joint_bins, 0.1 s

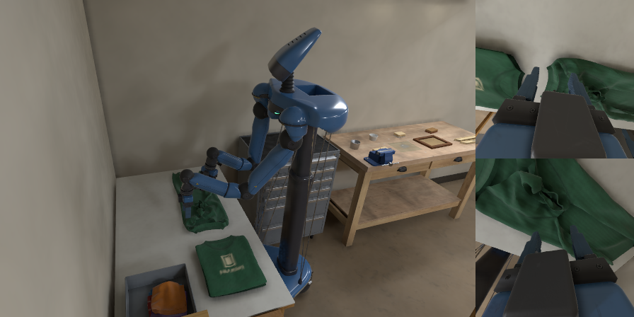R joints -15 2 122 -3 -113 -33, 441 -128 155, 18 -1 -98, 72 -68 14, 60. L joints -13 28 84 -2 -109 18, 590 103 151, 6 2 -100, 9 -100 -2, 60. Torso joints 748. Base. Camera 685 1443 1206, -24 -85 -48, -97 25 3

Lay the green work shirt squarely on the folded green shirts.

120 132 122 128 127 141 162 130 130 124 129 130 140 162 128 128 128 128
